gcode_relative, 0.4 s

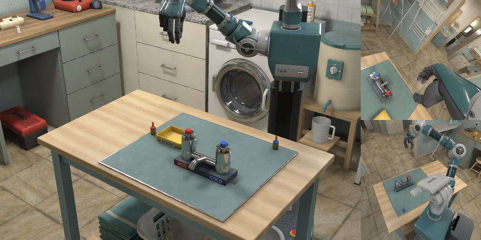R 518 -355 493, 0 0 -100, 100 -2 0, 34, tips 15 23 124, 24 71 125, 6 71 125, -10 40 66, -21 39 59. Base. Camera 2014 59 1001, -85 -23 -47, -26 97 -1

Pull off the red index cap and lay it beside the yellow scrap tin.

G91 G1 X-23.2 Y-49.6 Z-9.1 A1.1 B-1.2 C-4.4 S33.8
